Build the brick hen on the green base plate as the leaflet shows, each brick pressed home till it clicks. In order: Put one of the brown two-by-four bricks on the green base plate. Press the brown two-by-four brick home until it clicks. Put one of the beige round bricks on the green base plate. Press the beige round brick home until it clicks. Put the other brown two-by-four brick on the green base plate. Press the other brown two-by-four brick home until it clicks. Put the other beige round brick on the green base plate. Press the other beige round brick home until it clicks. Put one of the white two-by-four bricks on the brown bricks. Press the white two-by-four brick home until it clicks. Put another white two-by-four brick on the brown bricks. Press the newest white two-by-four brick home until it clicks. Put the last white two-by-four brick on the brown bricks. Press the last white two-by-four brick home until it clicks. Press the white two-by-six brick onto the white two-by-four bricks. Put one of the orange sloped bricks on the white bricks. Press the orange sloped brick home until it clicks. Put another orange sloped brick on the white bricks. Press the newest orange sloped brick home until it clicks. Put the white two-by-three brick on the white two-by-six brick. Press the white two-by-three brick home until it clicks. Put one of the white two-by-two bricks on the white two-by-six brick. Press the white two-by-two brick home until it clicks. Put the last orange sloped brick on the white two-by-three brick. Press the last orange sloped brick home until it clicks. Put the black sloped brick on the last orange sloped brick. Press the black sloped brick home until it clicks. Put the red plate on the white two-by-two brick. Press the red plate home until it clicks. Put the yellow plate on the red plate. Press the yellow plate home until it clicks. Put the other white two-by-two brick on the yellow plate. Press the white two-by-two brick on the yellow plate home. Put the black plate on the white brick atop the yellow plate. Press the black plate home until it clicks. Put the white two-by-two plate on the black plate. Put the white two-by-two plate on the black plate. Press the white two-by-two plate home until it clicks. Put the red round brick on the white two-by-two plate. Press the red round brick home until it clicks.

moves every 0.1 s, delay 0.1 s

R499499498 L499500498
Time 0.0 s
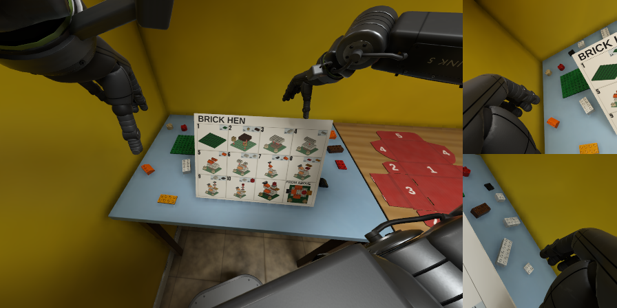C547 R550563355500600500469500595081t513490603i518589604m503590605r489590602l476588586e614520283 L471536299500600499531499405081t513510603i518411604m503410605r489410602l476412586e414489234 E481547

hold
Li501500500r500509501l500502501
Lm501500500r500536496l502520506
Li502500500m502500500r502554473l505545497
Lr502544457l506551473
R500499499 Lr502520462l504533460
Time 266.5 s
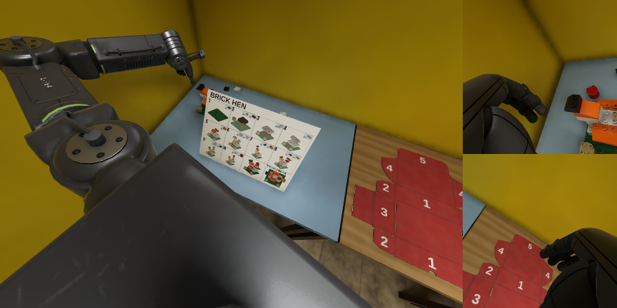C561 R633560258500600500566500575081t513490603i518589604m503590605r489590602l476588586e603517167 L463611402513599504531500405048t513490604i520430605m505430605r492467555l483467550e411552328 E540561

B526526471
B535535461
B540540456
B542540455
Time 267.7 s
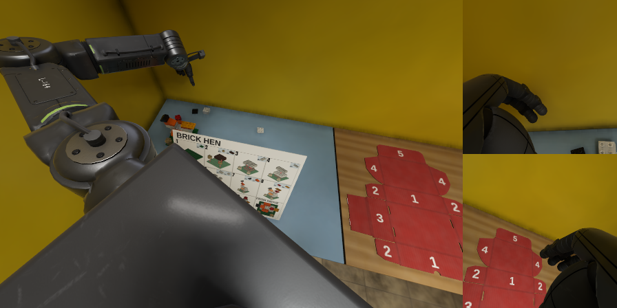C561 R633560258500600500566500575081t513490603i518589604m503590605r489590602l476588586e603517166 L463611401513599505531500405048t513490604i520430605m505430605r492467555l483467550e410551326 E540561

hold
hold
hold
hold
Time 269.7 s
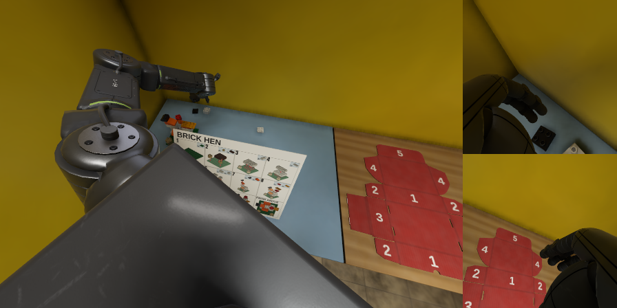C561 R633560258500600500566500575081t513490603i518589604m503590605r489590602l476588586e603517166 L469649410515595528588500453048t513490604i520430605m505430605r492467555l483467550e437567343 E540561

hold
L500506500
hold
hold
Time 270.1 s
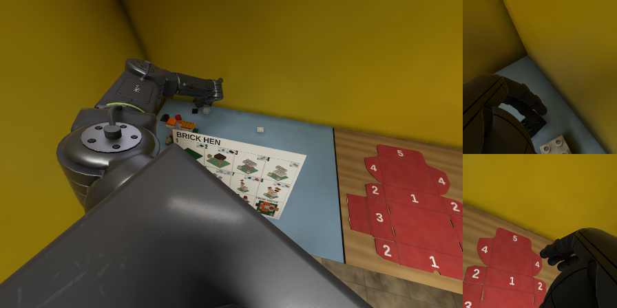C561 R633560258500600500566500575081t513490603i518589604m503590605r489590602l476588586e603517165 L470657412510594532595500470048t513490604i520430605m505430605r492467555l483467550e446573344 E540561

hold
hold
hold
L500499499
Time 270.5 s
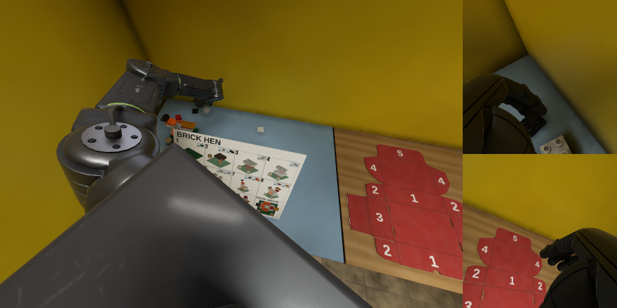C561 R633560258500600500566500575081t513490603i518589604m503590605r489590602l476588586e603517166 L470657412510594532595500470048t513490604i520430605m505430605r492467555l483467550e447573344 E540561

L500499500
hold
hold
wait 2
L500509498t500495500i500505500m500505500
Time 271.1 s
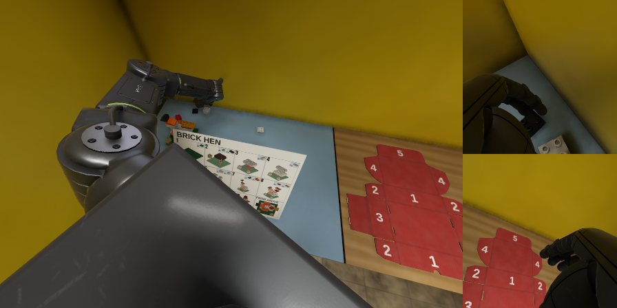C561 R633560258500600500566500575081t513490603i518589604m503590605r489590602l476588586e603517166 L470657412510594532595500470048t513490604i520430605m505430605r492467555l483467550e447574344 E540561

L500519498
L500526497i500505500m500505500
L500527498t500496500i500505500m500505500
L500522498t500496500i500505500m500505500
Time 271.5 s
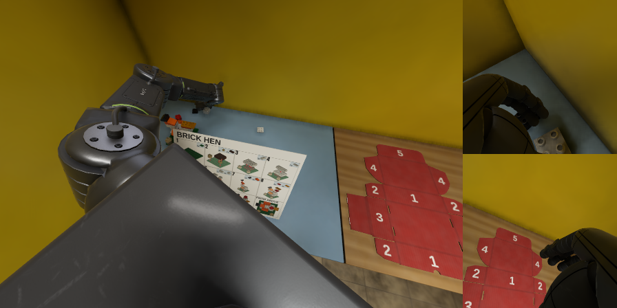C561 R633560258500600500566500575081t513490603i518589604m503590605r489590602l476588586e603517166 L470664412510594532595500470037t513486604i520437605m505436605r492467555l483467550e451578344 E540561

L500516498t500496500i500505500m500505500
L499509498t500496500i500505500m500505500
Lt500496500i500505500m501505500
Lt500499500i500501500m501500500
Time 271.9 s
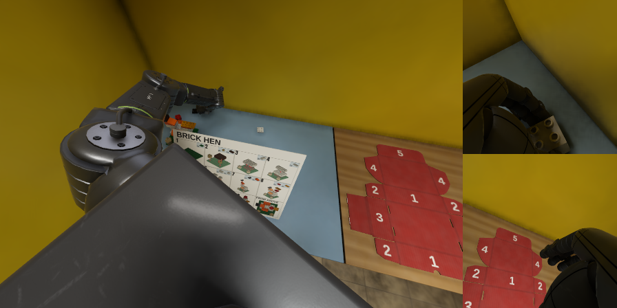C561 R633560258500600500566500575081t513490603i518589604m503590605r489590602l476588586e603517166 L470668412510594532595500470029t513483605i520441606m505441605r492467555l483467550e453581343 E540561

Lt500495499i500502499m500501499
Lt500490498i499504499m499503499r500500498l500500498
Lt501488497i499506498m499505498
Li499506499r500500497l500500498
Lt501488498i500507499m500506499l500500498
Lm500506499r500500498
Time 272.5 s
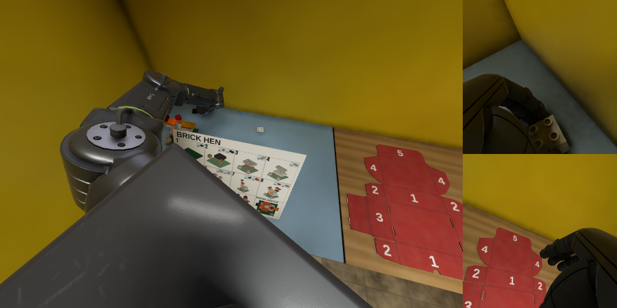C561 R633560258500600500566500575081t513490603i518589604m503590605r489590602l476588586e603517166 L470668412510594532595500470028t513481604i520441605m505441605r492467553l482467548e453581343 E540561

Lr500500498l500500498
L499492500
L499478500r500500498l500499498
L495466494500507500500
L488460484500519500500r499500498l500499498e448463496
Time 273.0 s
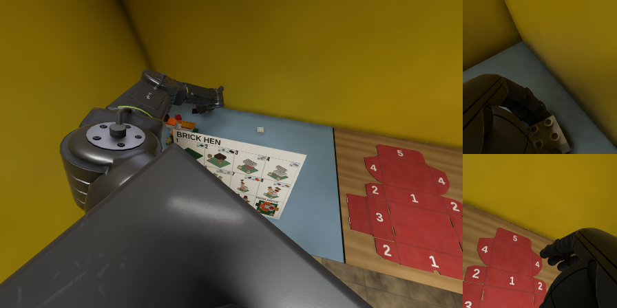C561 R633560258500600500566500575081t513490603i518589604m503590605r489590602l476588586e603517165 L470665412510594532595500470028t513481605i520442605m505441605r492467550l482466545e449577343 E540561

L481460473500530500500
L477461467500537500500
L478464464500541500500t501488497r500499499l500499499
L481467464500542500500
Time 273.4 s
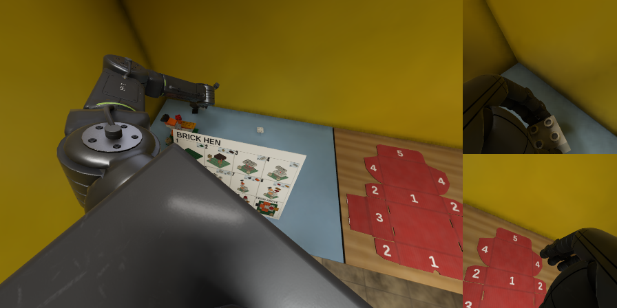C561 R633560258500600500566500575081t513490603i518589604m503590605r489590602l476588586e603517165 L466654406518594529585500447027t513481605i520442605m505441605r491467549l482466544e433568341 E540561

L484471465500542500500
L485474466499542500500
L486476466499543500500r500499499
L486477466499543500500
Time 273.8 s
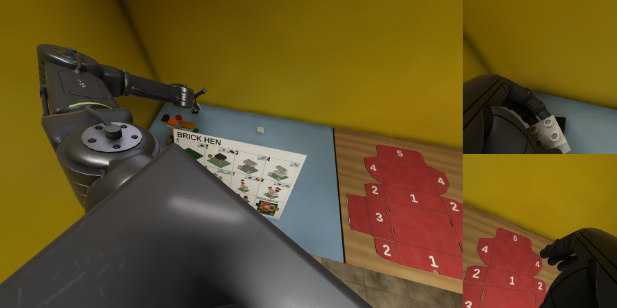C561 R633560258500600500566500575081t513490603i518589604m503590605r489590602l476588586e603517166 L461645396528594519554501416027t513481604i520442605m505441605r492466548l482465543e415557330 E540561

L486478464500543500500
L485479462500543499500
L483482460500540499500r500499500
L481485458500535499500
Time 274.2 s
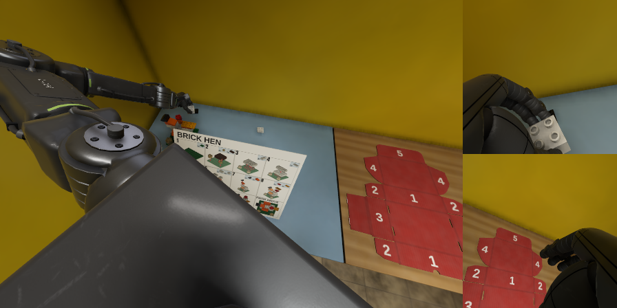C561 R633560258500600500566500575081t513490603i518589604m503590605r489590602l476588586e604517166 L456638383533594502505500400027t513481604i520442605m505441605r492465547l482465543e403546317 E540561

L483495464500526499500
L488509475500516499500
L494520487
L497522495
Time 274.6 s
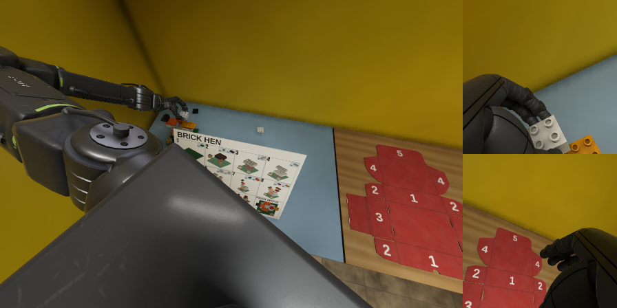C561 R633560258500600500566500575081t513490603i518589604m503590605r489590602l476588586e604517166 L451637373533594493478500402027t513481604i520442605m505441605r492464547l482465543e400544312 E540561

L499518498
hold
hold
L500501498
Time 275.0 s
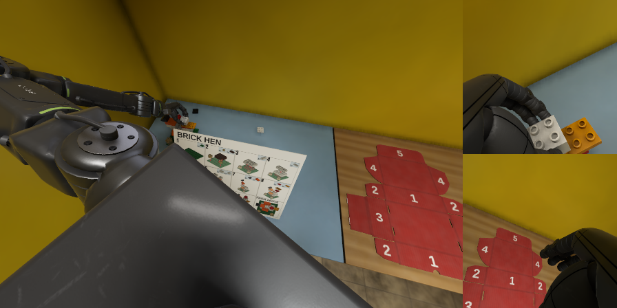C561 R633560258500600500566500575081t513490603i518589604m503590605r489590602l476588586e604517166 L451642372534594492477500403027t513481604i520442605m505441605r492464547l482465543e400548312 E540561

hold
hold
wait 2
L500500500501501501500
hold
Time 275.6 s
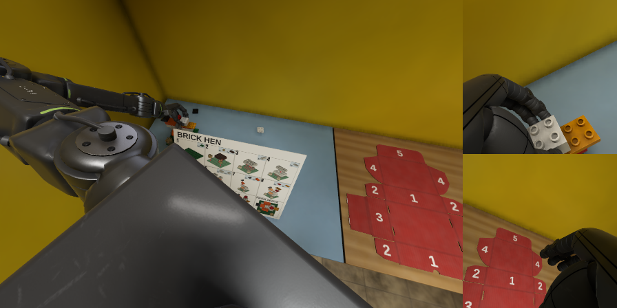C561 R633560258500600500566500575081t513490603i518589604m503590605r489590602l476588586e604517166 L451642372533594492477500403027t513481604i520442605m505441605r492464547l482465543e400548312 E540561

hold
L500502499500500500500
L500505499
hold
